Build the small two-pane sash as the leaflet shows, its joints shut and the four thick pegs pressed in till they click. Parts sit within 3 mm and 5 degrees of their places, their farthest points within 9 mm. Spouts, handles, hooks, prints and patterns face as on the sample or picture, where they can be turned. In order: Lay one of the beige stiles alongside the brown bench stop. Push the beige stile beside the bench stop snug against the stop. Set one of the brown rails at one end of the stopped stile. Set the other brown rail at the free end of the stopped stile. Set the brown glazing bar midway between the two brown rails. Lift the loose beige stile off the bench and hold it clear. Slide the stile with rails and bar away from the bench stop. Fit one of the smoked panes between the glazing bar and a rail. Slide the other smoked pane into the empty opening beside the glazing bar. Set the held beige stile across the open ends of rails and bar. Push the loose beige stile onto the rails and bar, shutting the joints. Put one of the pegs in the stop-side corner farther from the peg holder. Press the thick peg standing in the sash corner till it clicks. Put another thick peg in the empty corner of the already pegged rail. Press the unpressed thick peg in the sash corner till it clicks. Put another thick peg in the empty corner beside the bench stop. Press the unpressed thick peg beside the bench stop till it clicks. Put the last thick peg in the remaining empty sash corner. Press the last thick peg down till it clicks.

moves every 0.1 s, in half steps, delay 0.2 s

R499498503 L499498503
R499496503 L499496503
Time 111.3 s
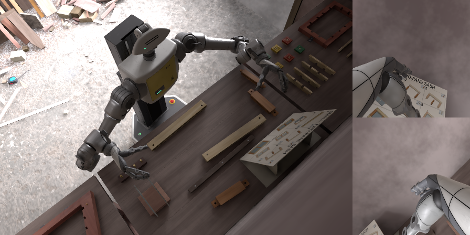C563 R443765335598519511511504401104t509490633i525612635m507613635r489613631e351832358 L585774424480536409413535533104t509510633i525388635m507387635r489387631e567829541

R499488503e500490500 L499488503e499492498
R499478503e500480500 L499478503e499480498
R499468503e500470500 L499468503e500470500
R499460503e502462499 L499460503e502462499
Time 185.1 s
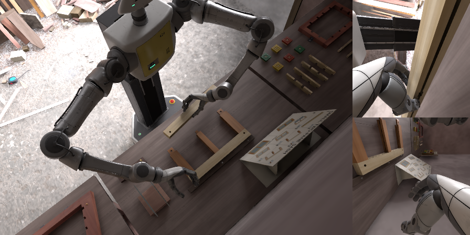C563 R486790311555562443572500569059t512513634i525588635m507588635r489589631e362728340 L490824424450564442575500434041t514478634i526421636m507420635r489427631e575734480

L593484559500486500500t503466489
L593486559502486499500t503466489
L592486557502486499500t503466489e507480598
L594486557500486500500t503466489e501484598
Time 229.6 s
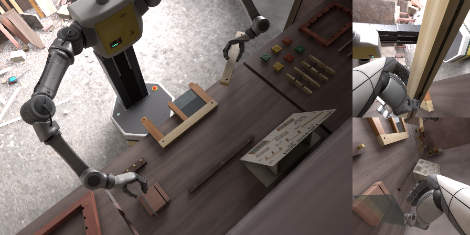C563 R430801309539579453577499563028t515529634i525573636m507572635r489573631e342716372 L551810500477564427595500470041t514478634i525421635m507421635r489427631e535721568

Lt508466490
R498502501t500503500i500497500m500497500r500498500 Lt508466490
R501510497498498501500t500505499i499496499m500498499r500497500 Lt508466490
R506522493t500501500i500498500m500499500r500499500 Lt508466490
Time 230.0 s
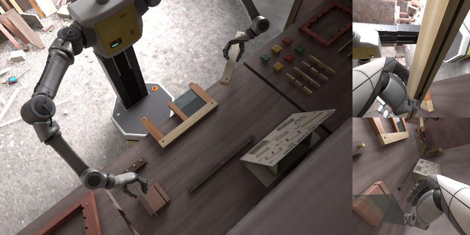C563 R430801309539579452578500563028t515529634i525573636m507572635r489573631e342717372 L551810500477564427595500470041t514478634i525421635m507421635r489427631e535721568

R508536488498498501500t499500500i500499500r500498500 Lt508466490
R510544484t500505499i500497499m500498500 Lt508466490
R510550484498500501500t500499500i500499500m500499500r499500500 Lt508466490
R509546487t500501500i500499500r500499500 Lt508466490
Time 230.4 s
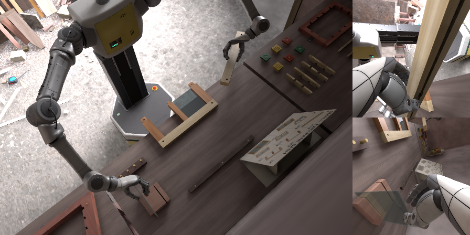C563 R432806307539579452577501564023t515531634i525570636m507571635r489571631e346721372 L551810500477564427595500470041t514478634i525421635m507421635r489427631e535721568

R507536490498500501500t500505499i499497500m500499500 Lt508466490
R504524494t500500501i499500500 Lt508466490
Ri500501500 Lt508466490
R498502501 Lt508466490
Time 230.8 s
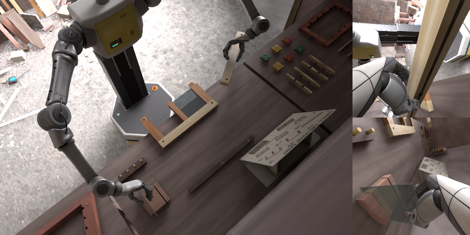C563 R434815304539579452576502564017t516535633i524567635m507569635r489569631e352731371 L551810500477564427595500470041t514478634i525421635m507421635r489427631e535721568

Rt500499500 Lt508466490
Rt501504499i500498500m500498500r500498500 Lt508466490
Rt501506499i500495500m500496500r500495500 Lt508466490
Rt501505500m500495500 Lt508466490
Rt501503500i500495500m500495500r500495500 Lt508466490
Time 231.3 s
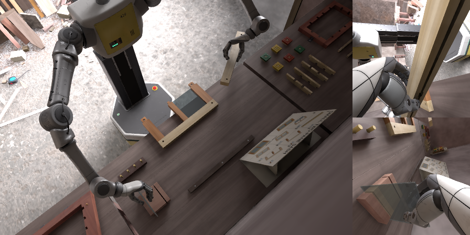C563 R434816304539579452577502564017t516534634i525568635m507567635r489568631e353732371 L551810500477564427595500470041t514478634i525421635m507421635r489427631e535721568

Rt500503500i500495500m500495500r500495500 Lt508466490
Rt501504500i500495500m500495500r500495500 Lt508466490
Ri500495500m500495500r500495500 Lt508466490
Rt501503500i500495500m500495500r500495500 Lt508466490
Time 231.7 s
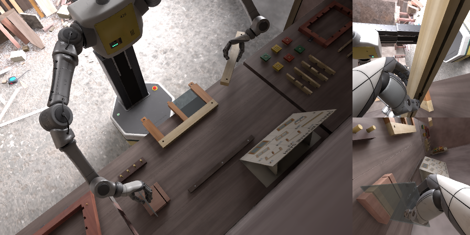C563 R434816304539579452577502564006t517539634i525561636m507561635r489561631e353732371 L551810500477564427595500470041t514478634i525421635m507421635r489427631e535721568

Rt500501500i500499500m500500499r500495500 Lt508466490
Rt501509497i499496498m500499499 Lt508466490
Rt502517494i498494497m500498498r500498499 Lt508466490
Rt502519492i498492496m500496498r500497499 Lt508466490
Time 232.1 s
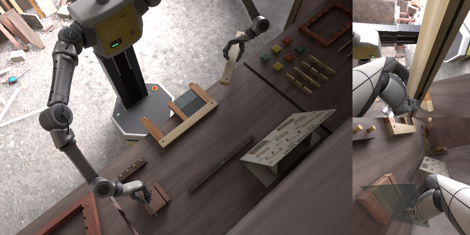C563 R434816304539579452577502564002t517540635i525558636m507558635r489556632e353732371 L551810500477564427595500470041t514478634i525421635m507421635r489427631e535721568

Rt502518493r500496498 Lt508466490
R497498503t502518493i499491496m499495498 Lt508466490
Rt501517494i499491497 Lt508466490
Rt501518493i499492497 Lt508466490
Rt501518493 Lt508466490
R498494501t501518493 Lt508466490
R498484501t501518493 Lt508466490
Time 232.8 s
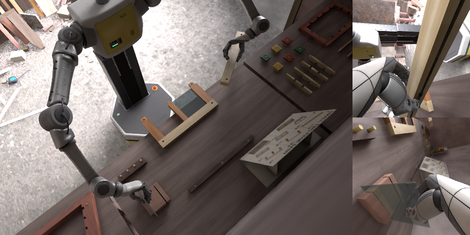C563 R434816304539579452576502564000t517542634i525557635m506557635r489557632e353732371 L551810500477564427595500470041t514478634i525421635m507421635r489427631e535721568

R498468501t501518493 Lt508466490
R496446502t501518493 Lt508466490
R495428504t501518493 Lt508466490
R495420504t501518493 Lt508466490
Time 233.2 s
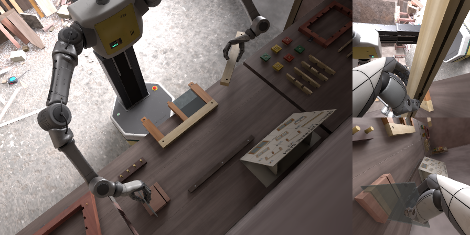C563 R434813304539579452576502564000t517542634i525557635m506557635r489557632e352730371 L551810500477564427595500470041t514478634i525421635m507421635r489427631e535721568

R497426503t501518493 Lt508466490
R498442501t501517493i498490496r500498499 Lt508466490
R498462501t501517493 Lt508466490
R496482502t501517493 Lt508466490
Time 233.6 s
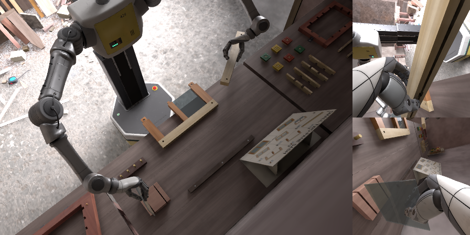C563 R434798304539579452577502564000t517542634i525558635m506557634r489555631e349720371 L551810500477564427595500470041t514478634i525421635m507421635r489427631e535721568

R497492503t501517493 Lt508466490
R497496503t501517493 Lt508466490
Rt501517494 Lt508466490
Rt500517494 Lt508466490
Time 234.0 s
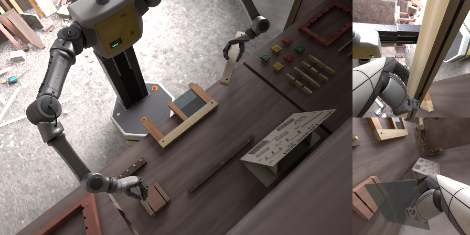C563 R434795304539579452577502564000t517542634i525558635m506557634r489555631e348717372 L551810500477564427595500470041t514478634i525421635m507421635r489427631e535721568

Rt500517494 Lt508466490
R497496503t500517493 Lt508466490
Rt500517493 Lt508466490
Rt500517493 Lt508466490
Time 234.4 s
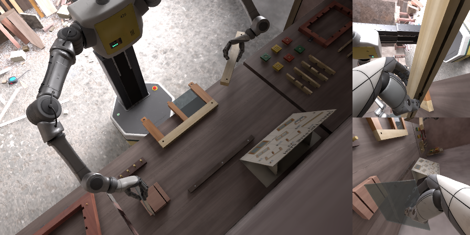C563 R434795304539579452577502564000t517542634i525558635m506557635r489555631e348717372 L551810500477564427595500470041t514478634i525421635m507421635r489427631e535721568

R497496503t500517493 Lt508466490
Rt500517493 Lt508466490
Rt500517493 Lt508466490
Rt500517494 Lt508466490 B495502500
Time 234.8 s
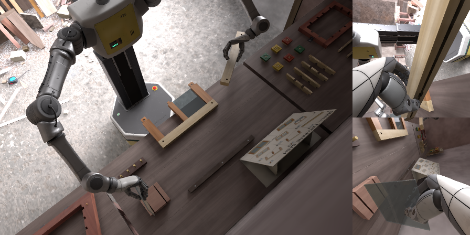C563 R434795304539579452577502564000t517542634i525558635m506557635r489555631e348717372 L551810500477564427595500470041t514478634i525421635m507421635r489427631e535721568

Rt500517494 Lt508466490 B485505500
Rt500517494 Lt508466490 B471510500
Rt500517493 Lt508466490 B458515501
Rt500517493 Lt508466490 B448519501
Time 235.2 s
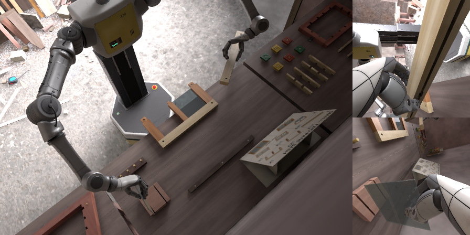C563 R433797307538579452576502564000t517542634i525558635m506557635r489555631e347717374 L550811503477565427595500470041t514478634i525421635m507421635r489427631e534721571

Rt500517493 Lt508466490 B442521501
Rt500517493 Lt508466490 B440521501
Rt500517493 Lt508466490 B442521501
Rt499517494 Lt508466490 B448519501
